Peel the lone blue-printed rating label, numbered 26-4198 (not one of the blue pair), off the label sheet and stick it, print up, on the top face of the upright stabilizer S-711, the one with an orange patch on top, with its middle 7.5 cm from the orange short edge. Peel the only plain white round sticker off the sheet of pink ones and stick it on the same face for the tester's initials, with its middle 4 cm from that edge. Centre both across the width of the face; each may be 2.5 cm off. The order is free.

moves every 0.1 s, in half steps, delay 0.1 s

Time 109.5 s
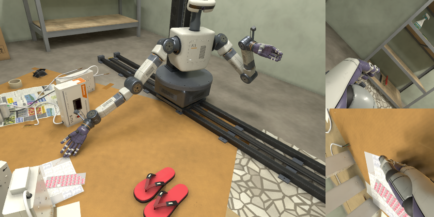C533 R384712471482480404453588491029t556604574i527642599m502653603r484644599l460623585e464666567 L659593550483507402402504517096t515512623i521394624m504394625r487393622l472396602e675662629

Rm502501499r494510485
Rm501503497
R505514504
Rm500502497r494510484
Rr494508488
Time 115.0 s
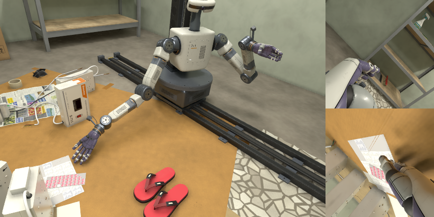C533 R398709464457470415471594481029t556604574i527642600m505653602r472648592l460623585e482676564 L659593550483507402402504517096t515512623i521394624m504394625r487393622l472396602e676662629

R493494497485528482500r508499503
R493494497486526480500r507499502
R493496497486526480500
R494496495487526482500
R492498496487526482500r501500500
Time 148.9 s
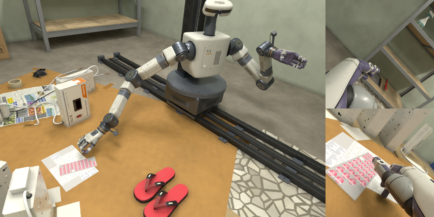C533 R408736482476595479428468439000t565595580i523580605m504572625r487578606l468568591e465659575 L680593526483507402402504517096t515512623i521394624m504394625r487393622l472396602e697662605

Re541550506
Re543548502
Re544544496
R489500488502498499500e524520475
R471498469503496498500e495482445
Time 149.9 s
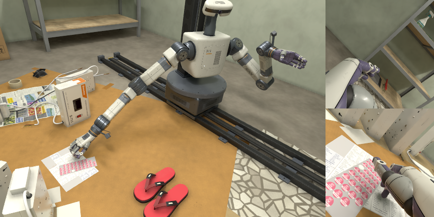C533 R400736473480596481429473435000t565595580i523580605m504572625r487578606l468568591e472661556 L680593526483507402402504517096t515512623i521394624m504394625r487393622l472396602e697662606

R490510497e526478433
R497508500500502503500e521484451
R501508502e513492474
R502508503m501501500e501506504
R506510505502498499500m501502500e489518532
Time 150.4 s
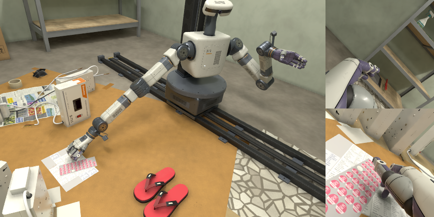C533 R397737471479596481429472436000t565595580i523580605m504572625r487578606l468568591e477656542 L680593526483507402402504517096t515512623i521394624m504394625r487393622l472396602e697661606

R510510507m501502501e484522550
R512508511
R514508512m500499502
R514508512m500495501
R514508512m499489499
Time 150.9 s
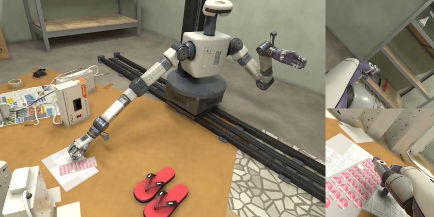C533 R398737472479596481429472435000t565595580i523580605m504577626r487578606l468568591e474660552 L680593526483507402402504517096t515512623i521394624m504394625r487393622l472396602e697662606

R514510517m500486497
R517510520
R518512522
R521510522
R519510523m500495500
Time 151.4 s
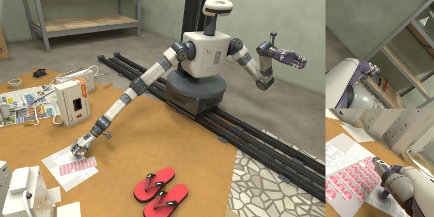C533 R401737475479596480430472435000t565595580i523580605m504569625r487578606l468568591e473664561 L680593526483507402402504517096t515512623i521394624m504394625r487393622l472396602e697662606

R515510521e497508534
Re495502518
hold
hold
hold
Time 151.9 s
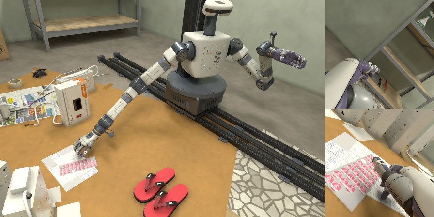C533 R404737478479596480430471435000t565595580i523580605m504569626r487578606l468568591e472666567 L680593526483507402402504517096t515512623i521394624m504394625r487393622l472396602e697662605

R517492486500500500500
R531476464498498501500
R539472441495494503500
R538480432496494505500
R540496428496494505500
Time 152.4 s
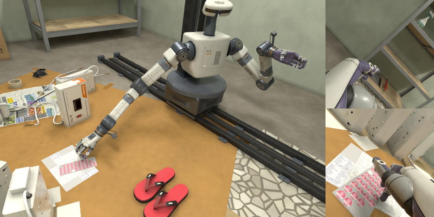C533 R410733469478595478432469434000t565595580i523580605m504564625r487578606l468568591e474668566 L680593526483507402402504517096t515512623i521394624m504394625r487393622l472396602e697662605

R536502426495494503500
R527514427495494503500
R516522432496494505500
R508524455
R503518480
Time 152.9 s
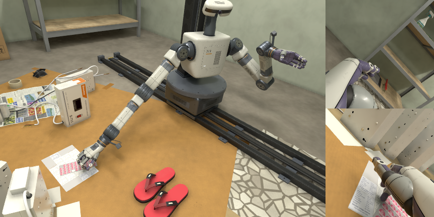C533 R417736451476594474436465431000t565595580i523580605m504564625r487578606l468568591e483667547 L680593526483507402402504517096t515512623i521394624m504394625r487393622l472396602e697662605

R500514497
R500510500
hold
R502510503
hold
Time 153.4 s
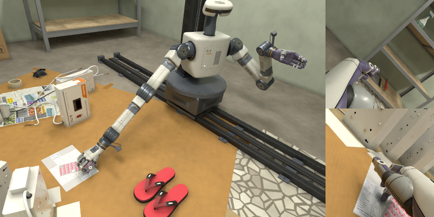C533 R416737450475593473437464431000t565595580i523580605m504562624r487578606l468568591e486662537 L680593526483507402402504517096t515512623i521394624m504394625r487393622l472396602e697662605

hold
R505510507
R507510510
R510510510
R511512512
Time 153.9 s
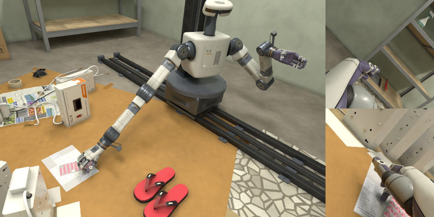C533 R417737450475593473437464431000t565595580i523580605m504565625r487578606l468568591e486664539 L680593526483507402402504517096t515512623i521394624m504394625r487393622l472396602e697662605

R511512512
R510510515
R512510516
R513510515
R514510517
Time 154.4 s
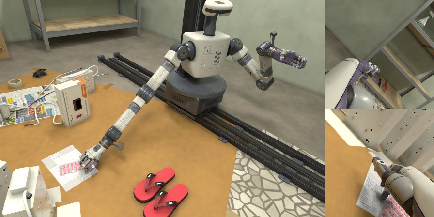C533 R419737452475593473437463431000t565595580i523580605m504568626r487578606l468568591e485669546 L680593526483507402402504517096t515512623i521394624m504394625r487393622l472396602e697662605

R517510520
R520510525
R520510525
R514510520
hold
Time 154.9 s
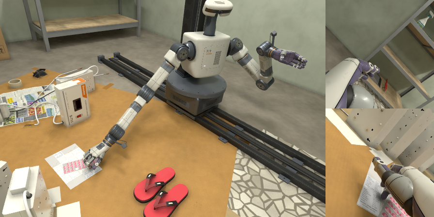C533 R423737456475593473437463431000t565595580i523580605m504569626r487578606l468568591e485674555 L680593526483507402402504517096t515512623i521394624m504394625r487393622l472396602e697662605

hold
hold
R511510512
R518510519
R526510526
R531510530e502516545
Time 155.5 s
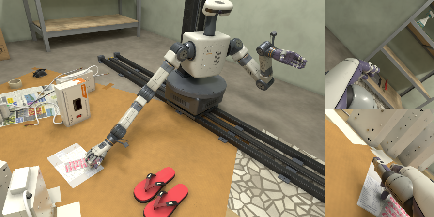C533 R426737458475593473437463431000t565595580i523580605m504569626r487578606l468568591e486676559 L680593526483507402402504517096t515512623i521394624m504394625r487393622l472396602e697662605

R537510535
R540510540
R543510540
R543510540
R543510543
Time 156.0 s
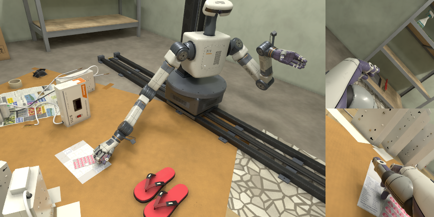C533 R435738466475593473437463432000t565595580i523580605m504569626r487578606l468568591e488681571 L680593526483507402402504517096t515512623i521394624m504394625r487393622l472396602e697662606

R542510542
R539510538
R534510535
R528510529
R522510524
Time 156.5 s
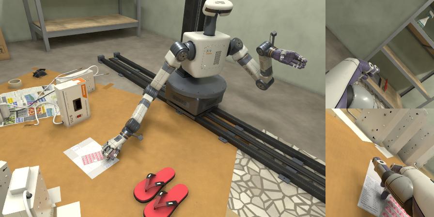C533 R444738474475593473437463432000t565595580i523580605m504569626r487578606l468568591e493685582 L680593526483507402402504517096t515512623i521394624m504394625r487393622l472396602e697662606

R514510517
hold
hold
hold
Re479488508
Re451472510
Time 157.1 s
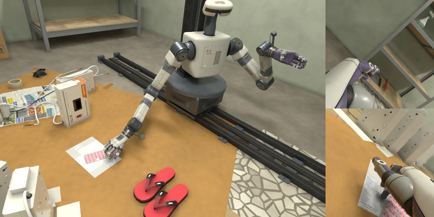C533 R446738476475593473437463432000t565595580i523580605m504569626r487578606l468568591e495686585 L680593526483507402402504517096t515512623i521394624m504394625r487393622l472396602e697662606

Re431458510
Re425448501
Re426442496
Re429438486
Re432434480
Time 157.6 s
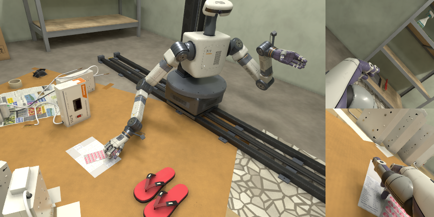C533 R446738476475593473437463432000t565595580i523580605m504569626r487578606l468568591e479676585 L680593526483507402402504517096t515512623i521394624m504394625r487393622l472396602e697662606

Re438432471
Re443430464
Re450428457
Re461436459
Re478460472
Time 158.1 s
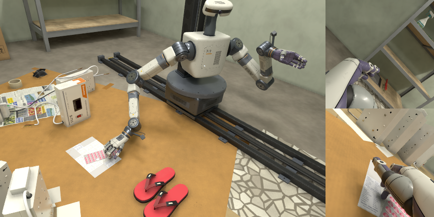C533 R446738476475593473437463432000t565595580i523580605m504569626r487578606l468568591e465659577 L680593526483507402402504517096t515512623i521394624m504394625r487393622l472396602e697662605

hold
hold
hold
R510510515
R519510521
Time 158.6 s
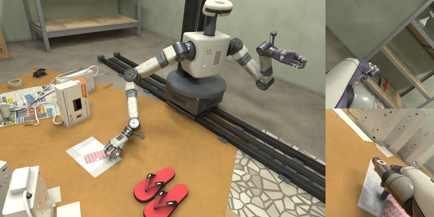C533 R446738476475593473437463432000t565595580i523580605m504569626r487578606l468568591e462654573 L680593526483507402402504517096t515512623i521394624m504394625r487393622l472396602e697662605

R526510526
R530510528
R536510533e498498518
R540510536
R542510539
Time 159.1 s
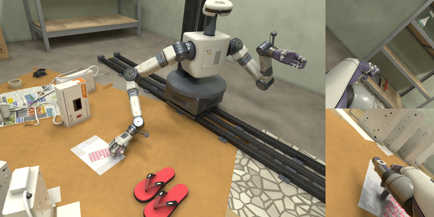C533 R453738481475593473437463432000t565595580i523580605m504569626r487578606l468568591e461654576 L680593526483507402402504517096t515512623i521394624m504394625r487393622l472396602e697662605

R543510540
R548510544
R549510546e501506526
R553510548e501506526
R553510548e504506527
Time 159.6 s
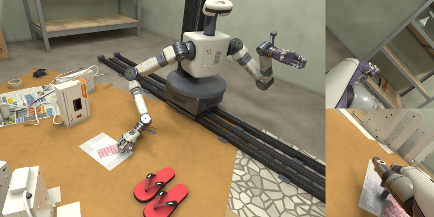C533 R463738490475593473437463432000t565595580i523580605m504570626r487578606l468568591e462656582 L680593526483507402402504517096t515512623i521394624m504394625r487393622l472396602e697662606

R555510550502500496500e508510529
R555510550e508512529
R555510550e508514529
R555510550e510514527
R552508549e512514528
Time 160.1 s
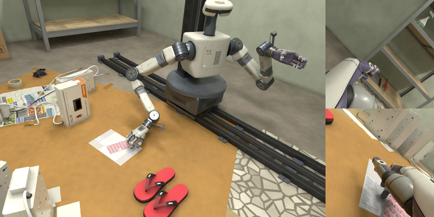C533 R476738501475593472437463432000t565595580i523580605m504571626r487578606l468568591e463658589 L680593526483507402402504517096t515512623i521394624m504394625r487393622l472396602e697662605

R551508547e514514527
R549510546e515514524
R546510544e513514522
R543510540e512514521
R539508538e512512521
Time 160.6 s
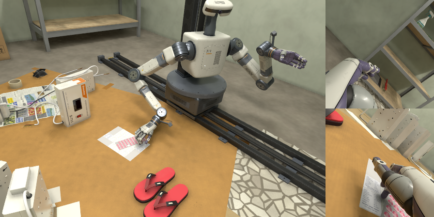C533 R488738510475593472437462432000t565595580i523580605m504571626r487578606l468568591e466662595 L680593526483507402402504517096t515512623i521394624m504394625r487393622l472396602e697662606

R537508535e513510518
R533508533m500493498
R528508529
R523508525
R514508517
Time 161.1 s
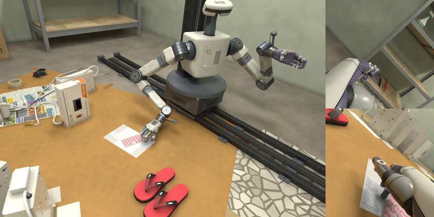C533 R495738516475593472437463432000t565595580i523580605m503571626r487578606l468568591e469664598 L680593526483507402402504517096t515512623i521394624m504394625r487393622l472396602e697662606

hold
hold
R500496507
R496484508
R474466511505500497500
R453452516507498495500e446426504
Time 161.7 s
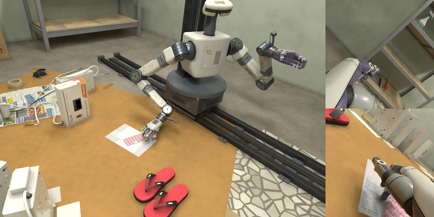C533 R496737518476593473437464431000t565595580i523580605m504565625r487578606l468568591e469664600 L680593526483507402402504517096t515512623i521394624m504394625r487393622l472396602e697662606

R441446520507496493500
R438448519507494493500
R433462520508494494500e464412525
R428478519508496494500e501454578
R417490522507498495500e547504633
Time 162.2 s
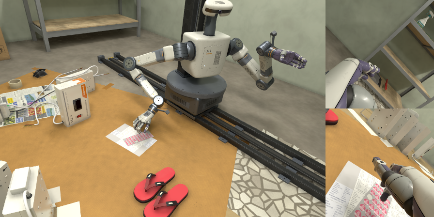C533 R482725522482596478438472427000t565595580i523580605m504565625r487578606l468568591e457642602 L680593526483507402402504517096t515512623i521394624m504394625r487393622l472396602e697662605

R405492528507496495500e574526643
R400498532507496495500e572526613
R400502529505496494500e555518574
R402506528505496494500e536510543
R402508528507494495500e520504525
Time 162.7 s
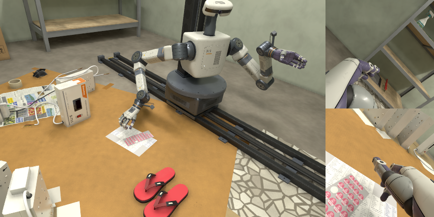C533 R459724529488598484439480423000t565595580i523580605m504565625r487578606l468568591e470645630 L680593526483507402402504517096t515512623i521394624m504394625r487393622l472396602e697662606

R402510528507496495500e510502510
R404512526507496495500e500500500
R428508519505496497500e497500495
R465504510e499502498
R492500503500500500500
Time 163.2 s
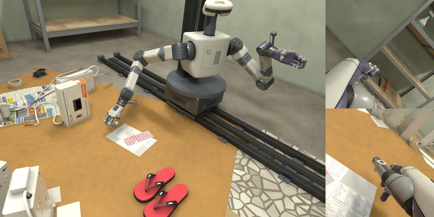C533 R435726535493599490442487420000t565595580i523580605m504565625r487578606l468568591e471644632 L680593526483507402402504517096t515512623i521394624m504394625r487393622l472396602e697662606

hold
hold
hold
Rt508489506i499503507m500495497r500499500
Rt511461525i497511516m501484484r500491497l501495499
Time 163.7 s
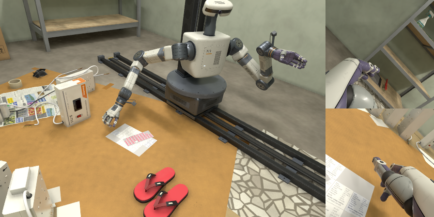C533 R434726536493599489442487420000t565595580i523581605m504564624r487578606l468568591e471645632 L680593526483507402402504517096t515512623i521394624m504394625r487393622l472396602e697662605

Rt493431540i494520518m502481468r502471482l503485493
Rt454413536i494517510m502487462r503466470l508475480
Rt445434520m501496469r504476467l508477476
Rt457460502i498504499m500500484l508488479
Rm500500493r500497492l505497490
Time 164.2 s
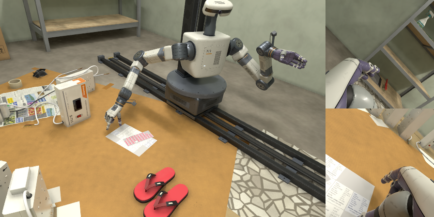C533 R435726536493599489442487420059t528499626i516603624m506544578r490542572l476541569e471645632 L680593526483507402402504517096t515512623i521394624m504394625r487393622l472396602e697662605

Rt492493498r500499497l502500494
Rt497497499l501500497
Lt511493502i500495498m500498500
Lt543468499i502485493m500490498r500495498l499499499
Lt559437483i504470481m500476494r498486495l496494496
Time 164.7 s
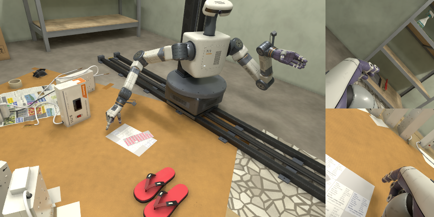C533 R434726536493599490442487420072t515488623i515606624m506544574r490540566l479539560e471645632 L680593526483507402402504517096t523508625i521391623m504392625r487393621l472396602e697662605

Lt543416463i505472479m500462483r496472485l492487490
Lt498416454i504478479m500466480r496471481l491485487
Lt482447469i502490489m500484488r497481485l493488488
Lt484478486i501496496m501493493r499493494l496493492
Lt492495499m501502502r500499499l497496495
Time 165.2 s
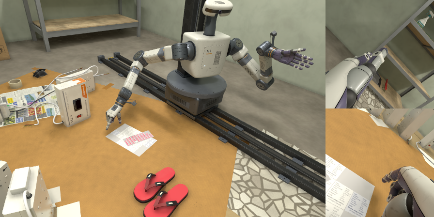C533 R434726536493599490442487420072t515488623i515606624m506544574r490540566l479539560e471645632 L680593526483507402402504517032t564401577i526360601m504350606r483359601l463382591e697662605

Lt494504507i502507507m500540521r501519514l499501500
Lt489511514i502516513m500593509r504571517l503533515
Lt482517515i502522516m501601462r507599481l513572500
Lt479517510i501516510m501563442r506577446l516575466
Lt483509503i501511506r503531447l506542450
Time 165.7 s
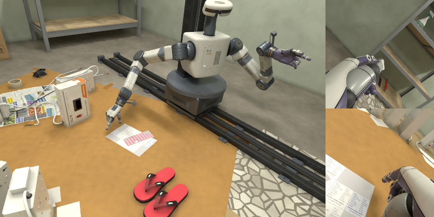C533 R434726536493599490442487420072t515488623i515606624m506544574r490540566l479539560e471645632 L680593526483507402402504517000t544413593i529378616m505455594r488451603l473440601e697662605

Lt493505501i500510505l505509468
Lt498503500m500500493r500500492l503499490
Lt500503501m500499495r500499495l501499496
R500500497 Lr500498496
R502500496
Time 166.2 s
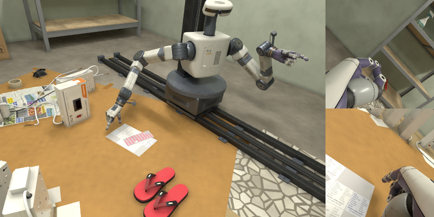C533 R434726536493599490442487420072t515488623i515606624m506544574r490540566l479539560e471645632 L680593526483507402402504517000t533422594i529390622m505460565r490463560l478463556e697662605

R502502496 B500501498
R504502495500498500500 B500501497
R504500492 B500499497
R506500491 B500499496
R507500490500498500500 B500501495
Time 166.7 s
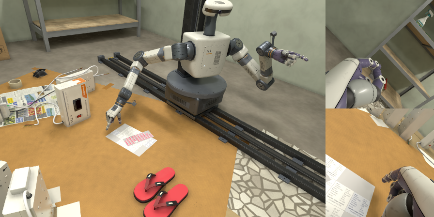C533 R435726535493599490442487420072t515488623i515606624m506544574r490540566l479539560e471645632 L679593525482507402402504518000t533422595i529390622m505460564r490462559l478462555e697662605

R506500488 B500501494
R510500486500496500500 B500500494
R511500485 B500499493
R512500482500496500500 B500500492
R511502480500496500500 B500501491
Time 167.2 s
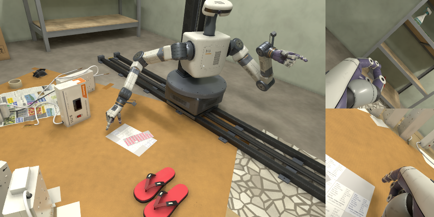C533 R435726535493599490442487420072t515488623i515606624m506544574r490540566l479539560e471646633 L677593523480507402402504520000t533422595i529390622m505460564r490462559l478462555e696662602

R512498479500496500500 B500500490
R514500478500496500500 B500499489
R515500477500494500500 B500500489
R517500476500494500500 B500500488
R518498473500494500500 B500500487
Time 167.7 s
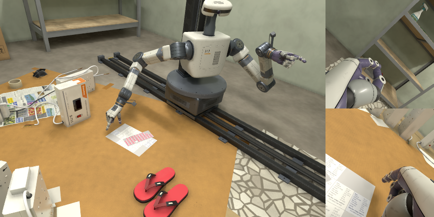C533 R435726535493599490442487419072t515488623i515606624m506544574r490540566l479539560e470648634 L673593519476507403403504524000t533422595i529390622m505460564r490462559l478462555e696662598

R518502473500494500500 B500500487
R518500470500494500500 B500500486
R520502469500494500500 B500500485
R521498468500494500500 B500500484
R523500467500494500500 B500500484
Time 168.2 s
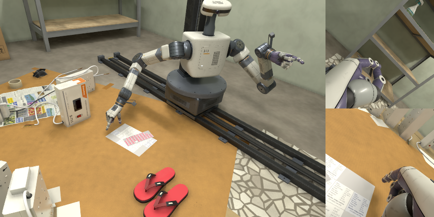C533 R435726536493599490442487419072t515488623i515606624m506544574r490540566l479539560e469650635 L667593514471507405404504529000t533422595i529390622m505460564r490462559l478462555e694662591

R523500464500492500500 B500500483
R523502464500492500500e485504476 B500500483
R524500461500492500500e484504474 B500500482
R526500460499492498500 B500500481
R526500460499492498500 B500500481
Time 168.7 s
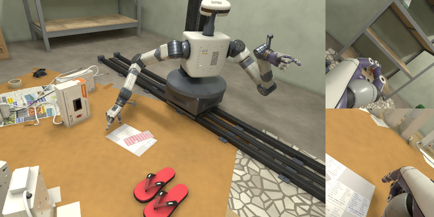C533 R435726535493599490442487419072t515488623i515606624m506544574r490540566l479539560e467653637 L660593508465507407407504535000t533422595i529390622m505460564r490462559l478462555e691662584

R527498459500492500500 B500500481
R527500459500492500500 B500500480
R528500456500492500500 B500500479
R528502456500490500500 B500500478
R529498455500490500500 B500500478
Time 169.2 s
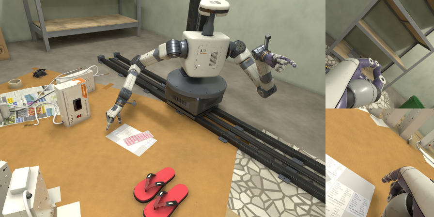C533 R435726535493599490442487420072t515488623i515606624m506544574r490540566l479539560e465656638 L651593502458507410410504542000t533422595i529390622m505460564r490462559l478462555e688662575

R531500454500490500500 B500500478
R533500453500490500500 B500500478
R530500452500490500500 B500500477
R531500451500490500500 B500500477
R531500451500490500500e486508463 B500500477
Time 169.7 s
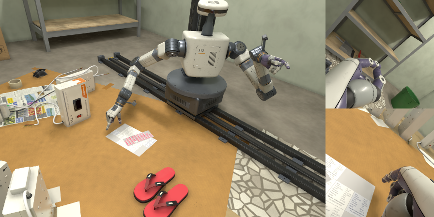C533 R435726535493599490442487419072t515488623i515606624m506544574r490540566l479539560e464659640 L641593497451507413413504549000t533422595i529390622m505460564r490462559l478462555e683662566

R533500450500490500500e486508463 B500500476
R533500450500490500500e486508463 B500500475
R535500449499490498500 B500500475
R535498449500490500500 B500500476
R533500450500490500500 B500500476
